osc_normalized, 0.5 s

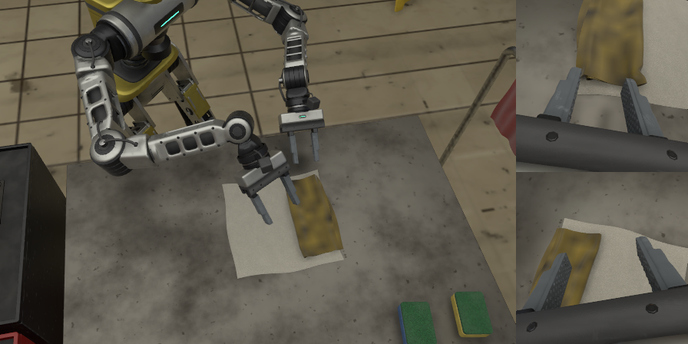R 651 -278 1022, 69 -21 -70, -29 -96 0, 70. L 602 -73 936, 57 -59 -56, -72 -69 0, 44. Camera 886 -750 1986, -29 46 -84, 83 56 2

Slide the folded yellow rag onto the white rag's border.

[0.000, 0.000, 0.000, 0.000, 0.000, 0.000, -0.27, 0.075, 0.035, -0.098, -0.036, -0.031, 0.032, 0.20]
